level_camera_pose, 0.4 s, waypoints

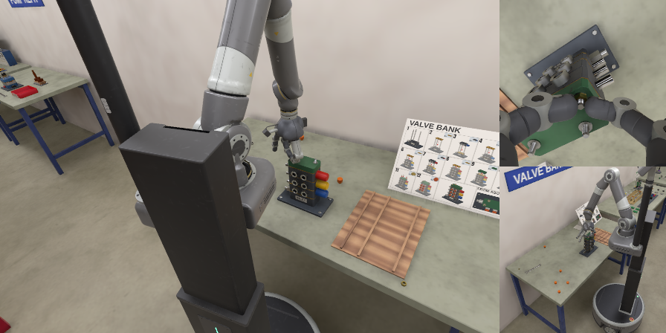R 79 651 928, 0 100 -1, -30 1 95, 6, tips 0 -17 159, 30 97 175, 0 12 161, -30 104 173. Base. Camera 860, -7 59 81, 99 12 0
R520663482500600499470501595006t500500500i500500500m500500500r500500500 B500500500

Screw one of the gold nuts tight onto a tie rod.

R520663482500600499490501599000t500518487i500498501m500472480r500504497
